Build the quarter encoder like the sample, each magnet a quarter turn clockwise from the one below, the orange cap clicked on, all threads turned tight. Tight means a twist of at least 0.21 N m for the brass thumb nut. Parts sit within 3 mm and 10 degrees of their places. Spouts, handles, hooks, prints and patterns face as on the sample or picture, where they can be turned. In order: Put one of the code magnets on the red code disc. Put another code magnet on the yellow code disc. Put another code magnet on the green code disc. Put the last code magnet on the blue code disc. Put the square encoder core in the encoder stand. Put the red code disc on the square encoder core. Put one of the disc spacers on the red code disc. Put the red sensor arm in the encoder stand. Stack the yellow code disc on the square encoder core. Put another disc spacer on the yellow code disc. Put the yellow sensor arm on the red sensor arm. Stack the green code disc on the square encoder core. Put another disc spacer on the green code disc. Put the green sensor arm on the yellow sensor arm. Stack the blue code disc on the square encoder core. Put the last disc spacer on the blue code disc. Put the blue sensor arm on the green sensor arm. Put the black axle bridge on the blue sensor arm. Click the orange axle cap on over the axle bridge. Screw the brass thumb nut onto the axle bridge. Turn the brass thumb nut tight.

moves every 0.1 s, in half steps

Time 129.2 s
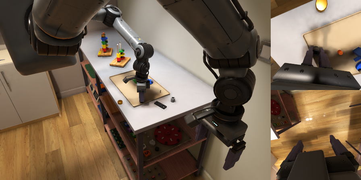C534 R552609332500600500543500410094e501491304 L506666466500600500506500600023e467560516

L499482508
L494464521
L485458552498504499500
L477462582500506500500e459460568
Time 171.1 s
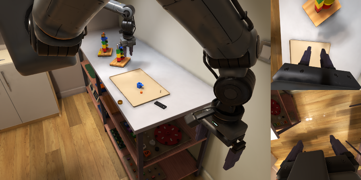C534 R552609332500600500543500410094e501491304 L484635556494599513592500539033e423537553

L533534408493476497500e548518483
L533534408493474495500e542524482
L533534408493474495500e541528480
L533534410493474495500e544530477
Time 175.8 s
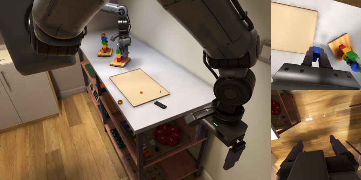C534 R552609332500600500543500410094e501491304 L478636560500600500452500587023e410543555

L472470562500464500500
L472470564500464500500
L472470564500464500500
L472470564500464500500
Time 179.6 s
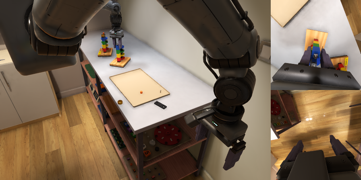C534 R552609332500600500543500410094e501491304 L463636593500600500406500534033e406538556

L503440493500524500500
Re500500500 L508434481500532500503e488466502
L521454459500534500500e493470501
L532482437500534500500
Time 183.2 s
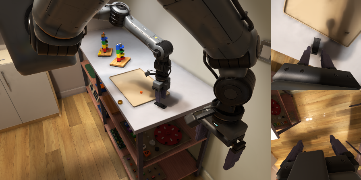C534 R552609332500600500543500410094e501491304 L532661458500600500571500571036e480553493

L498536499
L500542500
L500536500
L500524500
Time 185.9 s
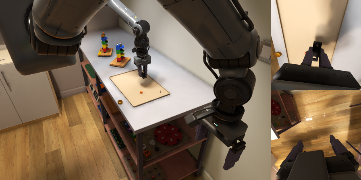C534 R552609332500600500543500410094e501491304 L507649511501600500593499536025e454534537

L455470594500522500500e430480549
L455470594500522500500e424490549
L457470595500522500500e424492543
L454470596502520501500e430486534
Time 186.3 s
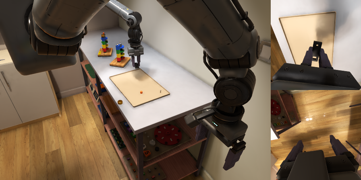C534 R552609332500600500543500410094e501491304 L497642532501600499598500519025e437531548

L457468595502520501500e432494528
L457470595500522500500e434492525
L455470594500522500500e438488520
L457468595502522501500e441496517
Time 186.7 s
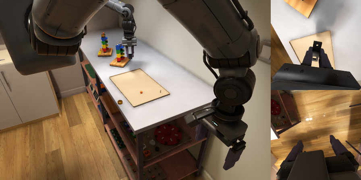C534 R552609332500600500543500410094e501491304 L488636550501600499600499505025e422528554

L455470594502522501500
L455470594500522500500
L457470595500522500500
L455470594502522501500
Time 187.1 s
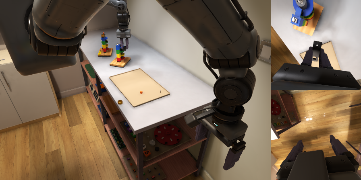C534 R552609332500600500543500410094e501491304 L477628574501600499599499486025e412527556

L455470594502522501500
L457470595500522500500
L459476589500520500500
L471500561502514501500
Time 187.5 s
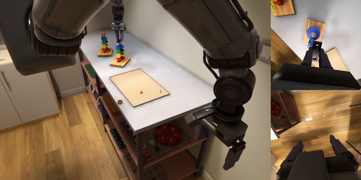C534 R552609332500600500543500410094e501491304 L467622595501600499595499470025e410526556

L485522533502508501500
L495520513
L498506504
hold
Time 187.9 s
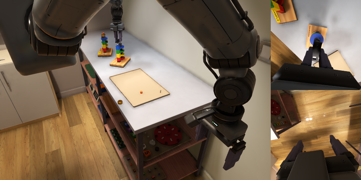C534 R552609332500600500543500410094e501491304 L465625599500600500594500467025e411528556

hold
hold
hold
L501506498
L503512499500502500500
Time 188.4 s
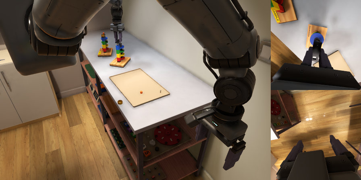C534 R552609332500600500543500410094e501491304 L465626599500600500594500467025e411528556

L503512499
L500508500e497510503
L500506500e497514501
Le500506500
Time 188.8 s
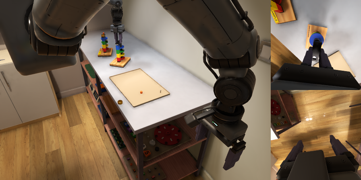C534 R552609332500600500543500410094e501491304 L465627599500600500594499466025e411530556

hold
hold
L500506500
L500512500
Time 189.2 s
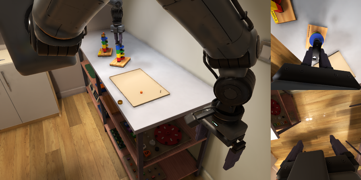C534 R552609332500600500543500410094e501491304 L465628599500600500594500466025e412530556

L500514500
L500512500
hold
L501504498
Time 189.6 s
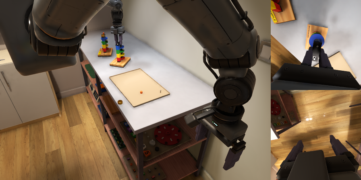C534 R552609332500600500543500410094e501491304 L465630599500600500594500466025e412531556

hold
hold
L500502500
L500504500500500500510
hold
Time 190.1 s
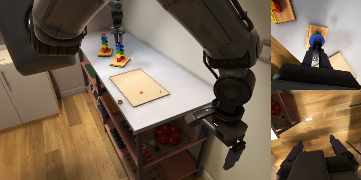C534 R552609332500600500543500410094e501491304 L465631599500600500594500466025e412531556

hold
hold
hold
hold
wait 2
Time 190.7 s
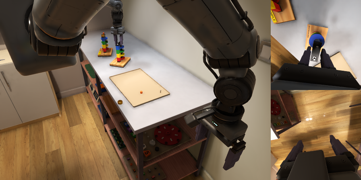C534 R552609332500600500543500410094e501491304 L465631599500600500594500466035e412532556

L501482498500492500500
L503464493500484500500
L508456480500476500500
L513462462500468500491
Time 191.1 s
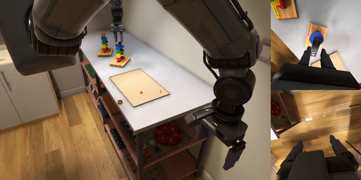C534 R552609332500600500543500410094e501491304 L466624597500600500597500477035e410529556

L522486440500466500500
L527512423499466502500
L532526411497466501500
L533530410498466499500e504508502
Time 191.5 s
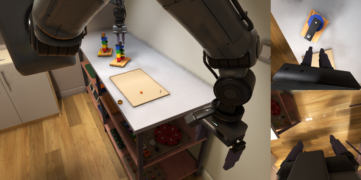C534 R552609332500600500543500410094e501491304 L472625581500600500600500503026e408530556

L533534410500466500500e515508500
L533534408500464500500e522512500
L533534408498464499500e527518498
L533534410498466499500e533516494
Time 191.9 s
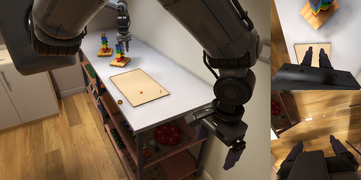C534 R552609332500600500543500410094e501491304 L479633561500600500595500530026e412533556

L534534410500466500500
L535534409500466500500
L533534408498466499500
L533534410498466499500
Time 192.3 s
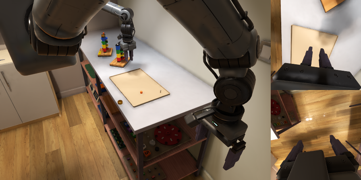C534 R552609332500600500543500410094e501491304 L487640540500600500585500553026e422538554

L533534410500466500500
L533534408500464500500e560526475
L533534408500464500500e561524471
L534532410500466500500
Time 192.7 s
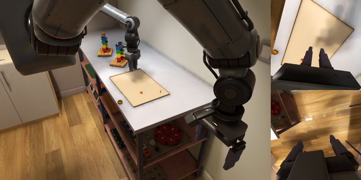C534 R552609332500600500543500410094e501491304 L494648520500600500567500574026e436544548

L533534410500466500500
L533532410498466499500
L532532411498466499500
L532532416500468500500
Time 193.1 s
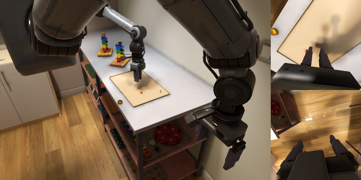C534 R552609332500600500543500410094e501491304 L502655500500600500546500589026e449553538

L524526432500474500500e544524455
L516516455500482500500
L508506480
hold
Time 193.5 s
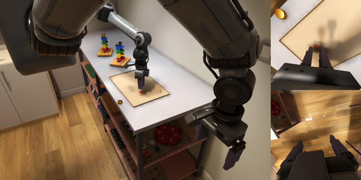C534 R552609332500600500543500410094e501491304 L506659489500600500533500595026e456557531

hold
hold
L500510500
L500524500
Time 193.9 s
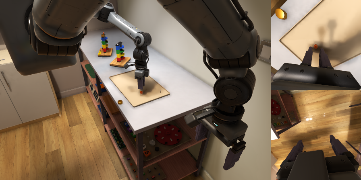C534 R552609332500600500543500410094e501491304 L506660489500600500533500594026e456557531

L498536499
L500540500
L500534500
L500522500
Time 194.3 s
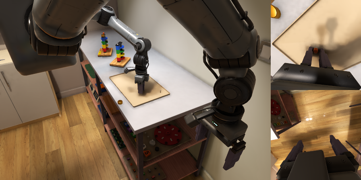C534 R552609332500600500543500410094e501491304 L505668489500600500533500594026e456562529

hold
L500502500
L500500500500498500474
hold
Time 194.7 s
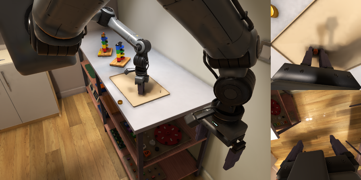C534 R552609332500600500543500410094e501491304 L505669489500600500532500595026e456562528

L500500500
hold
hold
hold
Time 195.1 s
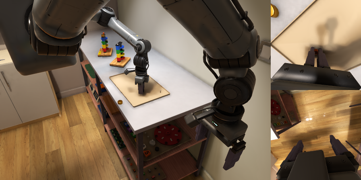C534 R552609332500600500543500410094e501491304 L505669489500600500532500595014e456562528

hold
hold
L498482506
L496464516
L486458546
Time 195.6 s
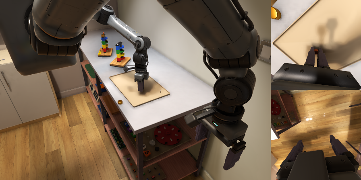C534 R552609332500600500543500410094e501491304 L505664491500600500532500595014e455560530

L477460573e457462552
L470460589e447460556
L469462591e442462552
L469466591
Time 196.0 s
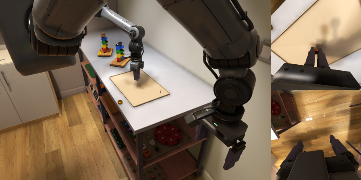C534 R552609332500600500543500410094e501491304 L498655511500600500532500595014e444552542

L470466589
L470464589
L471464592
L471464592
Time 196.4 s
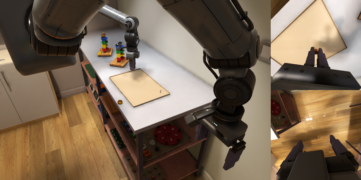C534 R552609332500600500543500410094e501491304 L491647531500600500532500595014e430546550

L469466591e448470522
L471466592e449470518
L471464592e455478514
L469464591e459478511
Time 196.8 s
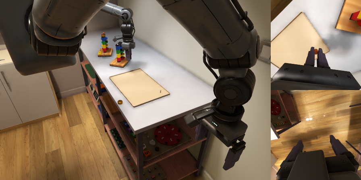C534 R552609332500600500543500410094e501491304 L485639552500600500532500595014e419540554

L469466591
L469466591
L471464592
L471464592
